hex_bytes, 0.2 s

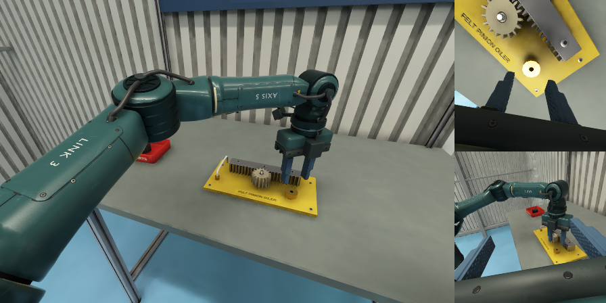R 326 87 155, -81 7 58, 57 -10 82, 110. L 167 298 379, 0 100 -1, 96 1 28, 46. Base. Camera 382, 0 52 86, 100 0 0

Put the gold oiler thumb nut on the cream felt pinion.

80080080080080080000080480581A7FE80C7FD95A800800800
